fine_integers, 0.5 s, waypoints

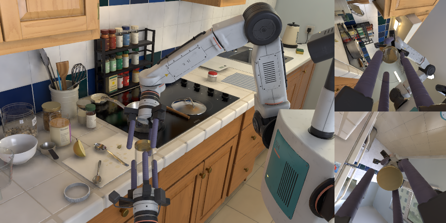R 540 -105 1095, 12 79 -60, -43 -50 -75, 73. L 539 -63 1076, 0 -88 47, 0 47 88, 54. Camera 598 690 1618, -13 -89 -44, -99 11 8
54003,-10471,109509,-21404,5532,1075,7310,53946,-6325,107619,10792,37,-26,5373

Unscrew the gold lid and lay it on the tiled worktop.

53913,-11056,109956,-20297,4482,2643,4555,53960,-6442,107637,10787,26,-29,4299
